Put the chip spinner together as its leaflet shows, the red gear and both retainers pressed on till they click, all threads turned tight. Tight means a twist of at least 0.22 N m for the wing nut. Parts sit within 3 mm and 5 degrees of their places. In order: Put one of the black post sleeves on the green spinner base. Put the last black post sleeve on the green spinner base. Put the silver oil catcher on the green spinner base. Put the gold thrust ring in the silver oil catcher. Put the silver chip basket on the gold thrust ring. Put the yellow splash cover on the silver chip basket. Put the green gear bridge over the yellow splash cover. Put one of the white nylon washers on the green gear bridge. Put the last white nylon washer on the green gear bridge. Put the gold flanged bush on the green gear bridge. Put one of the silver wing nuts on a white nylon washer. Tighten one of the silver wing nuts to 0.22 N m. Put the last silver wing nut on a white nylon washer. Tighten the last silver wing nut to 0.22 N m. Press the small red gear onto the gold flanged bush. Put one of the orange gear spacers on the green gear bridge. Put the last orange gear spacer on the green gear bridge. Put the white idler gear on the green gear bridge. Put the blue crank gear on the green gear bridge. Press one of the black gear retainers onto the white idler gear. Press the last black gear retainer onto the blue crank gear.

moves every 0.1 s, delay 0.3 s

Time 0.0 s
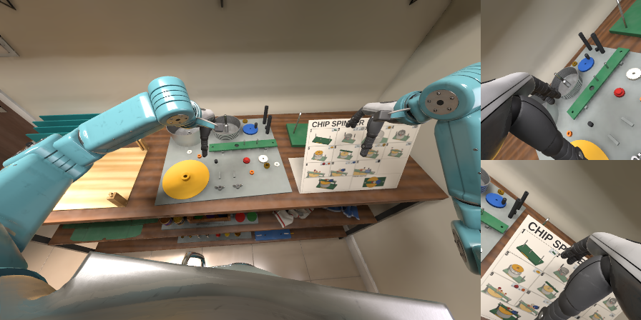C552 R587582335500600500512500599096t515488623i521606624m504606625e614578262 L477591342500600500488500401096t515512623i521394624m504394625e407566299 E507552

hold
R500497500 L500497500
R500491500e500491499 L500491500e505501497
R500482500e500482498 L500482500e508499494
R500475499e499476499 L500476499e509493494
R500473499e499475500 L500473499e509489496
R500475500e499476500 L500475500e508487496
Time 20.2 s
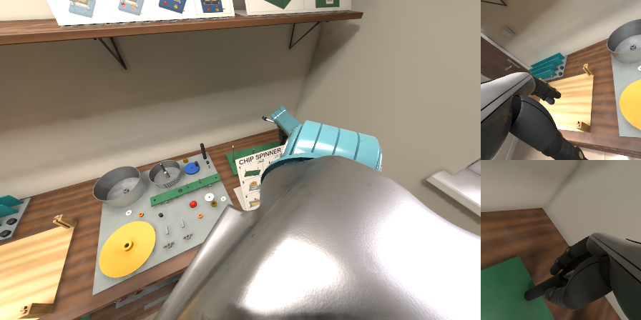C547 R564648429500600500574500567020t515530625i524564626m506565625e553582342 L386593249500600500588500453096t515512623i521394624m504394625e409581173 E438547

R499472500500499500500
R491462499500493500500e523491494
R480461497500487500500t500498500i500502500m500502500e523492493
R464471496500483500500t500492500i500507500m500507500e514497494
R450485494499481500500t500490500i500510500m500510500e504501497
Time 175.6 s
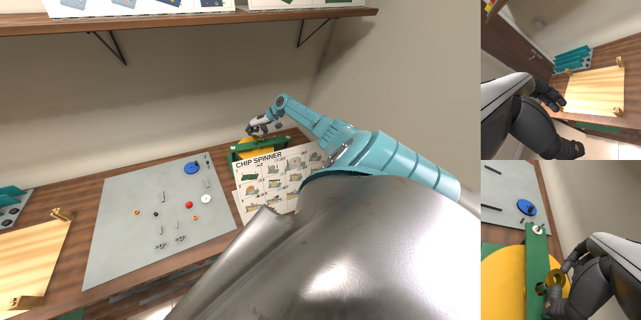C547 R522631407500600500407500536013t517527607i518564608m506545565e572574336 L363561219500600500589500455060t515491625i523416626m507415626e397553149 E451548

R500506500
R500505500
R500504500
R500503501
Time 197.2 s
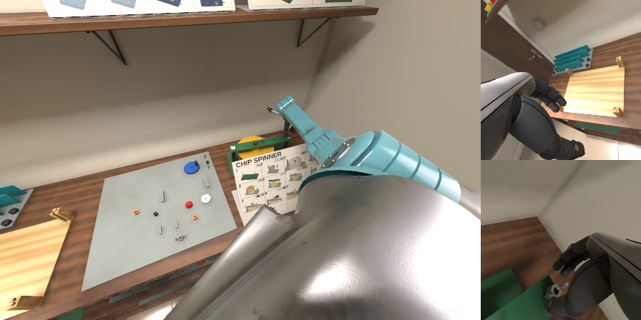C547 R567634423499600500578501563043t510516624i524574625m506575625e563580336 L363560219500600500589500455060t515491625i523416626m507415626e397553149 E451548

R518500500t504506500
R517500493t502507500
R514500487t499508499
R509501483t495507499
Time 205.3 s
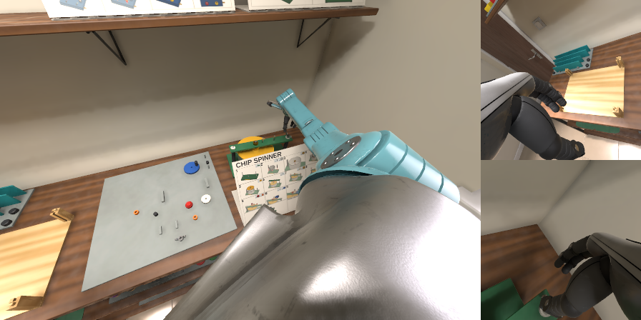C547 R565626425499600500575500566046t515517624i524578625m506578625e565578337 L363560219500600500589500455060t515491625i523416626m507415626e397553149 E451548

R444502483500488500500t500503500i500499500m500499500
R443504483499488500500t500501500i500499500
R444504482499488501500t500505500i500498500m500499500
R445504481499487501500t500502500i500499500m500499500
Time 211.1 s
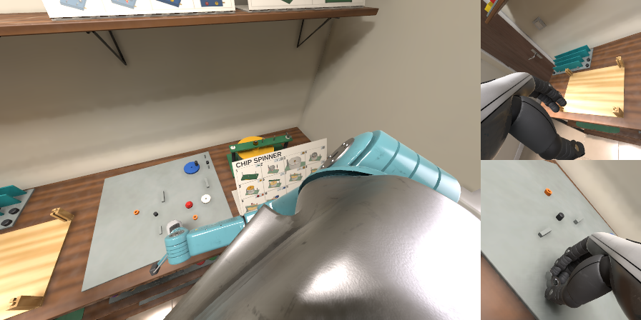C547 R443670300499600500445500584013t515532625i524560626m506559626e528611296 L363560219500600500589500455060t515491625i523416626m507415626e397553149 E451548

Rt502517494i498495497m499494496
Rt501517494i499493497
hold
Rm500493497
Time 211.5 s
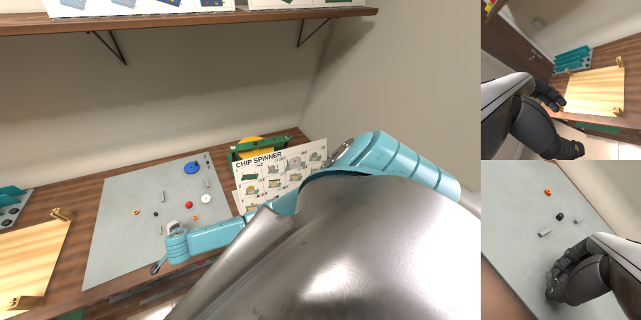C547 R443670300499600500445500584010t515534625i524559625m507558626e528611296 L363560219500600500589500455060t515491625i523416626m507415626e397553149 E451548

Ri498492498
hold
hold
R501488502500499500500e502498508
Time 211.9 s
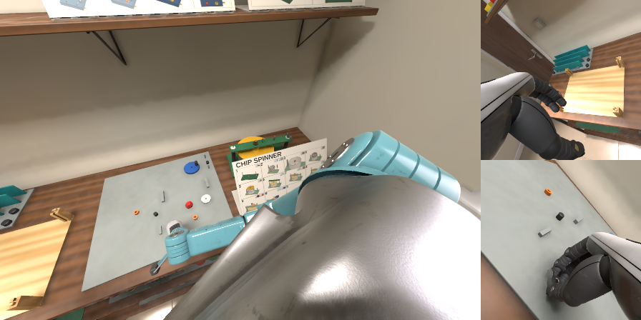C547 R443670300499600500445500584008t515535624i524559625m506558625e528611296 L363560219500600500589500455060t515491625i523416626m507415626e397553149 E451548

R501475505500496500500
R502465516500493500500
R503464528500491500500
R505468540500489500500t500514496
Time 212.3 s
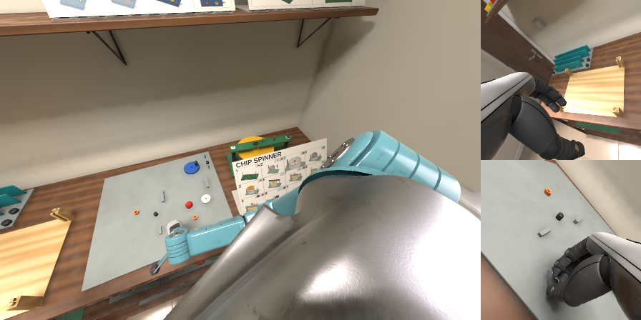C547 R443667300499600500444500583009t515535624i524560626m506558625e529611299 L363561219500600500589500455060t515491625i523416626m507415626e397553149 E451548

R506473548500488500500
R507477552500488500500e517477542
R507479553500488500500
R508479553500488500500
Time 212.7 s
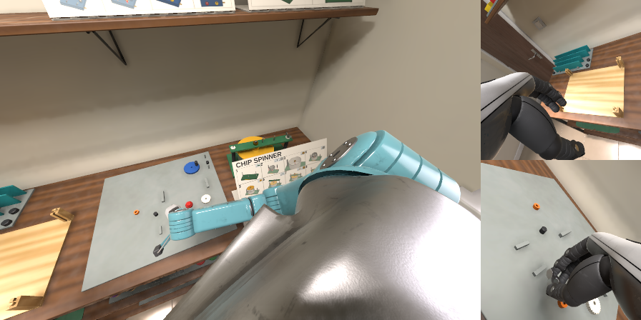C547 R445653313499600500433499575009t515535624i524559626m506558625e535606313 L363560219500600500589500455060t515491625i523416626m507415626e397553149 E451548

R509479552499488500500
R512478551499488500500
R515478551500488500500
R518478549500488500500
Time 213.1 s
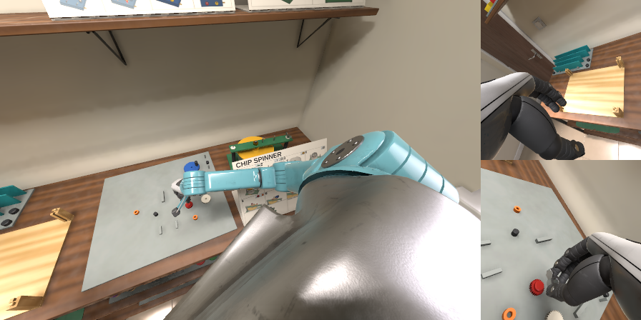C547 R448644335499600500421499562009t515535625i524559625m506558625e542595328 L363561219500600500589500455060t515491625i523416626m507415626e397553149 E451548

R521478547500488500500
R525476545500488500500
R529475543500488500500
R533476539500488500500
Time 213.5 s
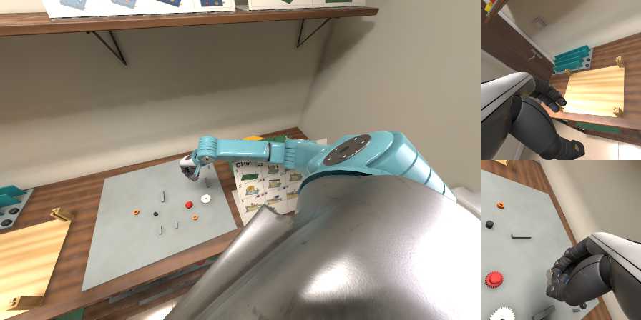C547 R455635356500600500412500547009t515535625i524559625m506558625e550583338 L363561219500600500589500455060t515491625i523416626m507415626e397553149 E451548

R536476536500488500500
R538476534500488500500
R540478533500487500500
R540486534500487500500
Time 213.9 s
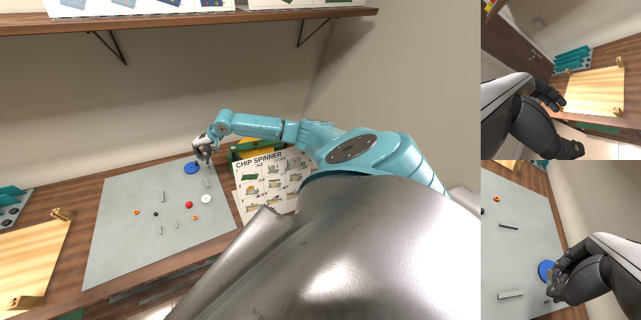C547 R467625373500600500405500531009t515535625i524559625m506558625e559571342 L363561219500600500589500455060t515491625i523416626m507415626e397553149 E451548

R539496534500488499500
R532513530500489499500
R522526524500490500500
R513529516500494500500
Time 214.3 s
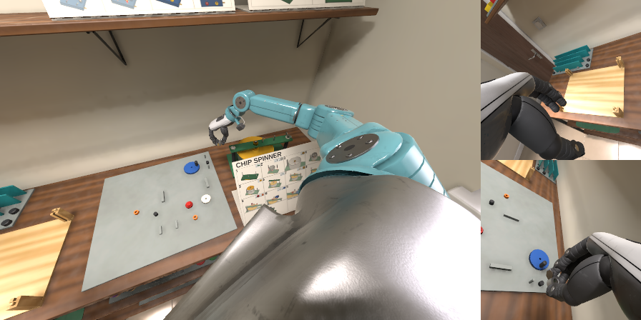C547 R484618388499600500401499514009t515535625i524559625m506558625e564565344 L363561219500600500589500455060t515491625i523416626m507415626e397553149 E451548

R507524510
R503515505500499499500
hold
hold
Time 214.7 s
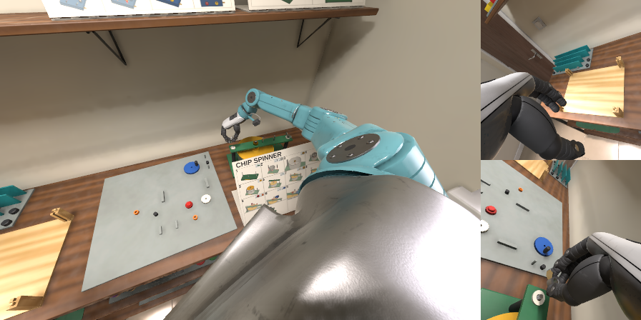C547 R492627397499600500400499503009t515535625i524559625m506558625e559569343 L363561219500600500589500455060t515491625i523416626m507415626e397553149 E451548

hold
R501502500501501499500
R502505500
R501507500
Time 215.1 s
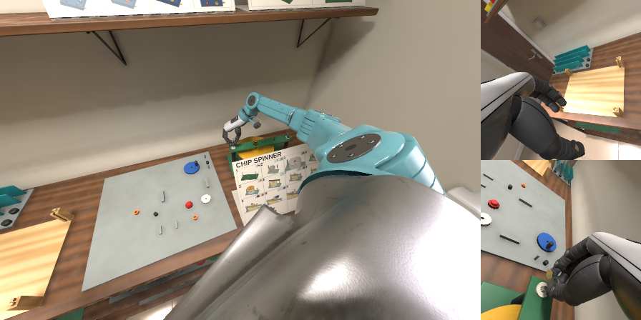C547 R493629397500600499400500502009t515535625i524559625m506558625e557570343 L363561219500600500589500455060t515491625i523416626m507415626e397553149 E451548

R500508500
R500508500
R500507500
R500505500
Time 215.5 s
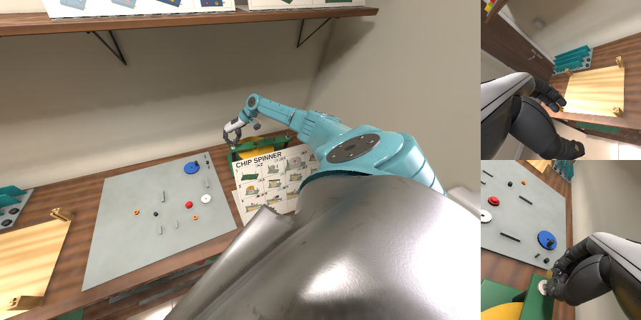C547 R493631398500600500400500503009t515535625i524559625m506558625e557571343 L363561219500600500589500455060t515491625i523416626m507415626e397553149 E451548

R500504500
R500504501
hold
hold
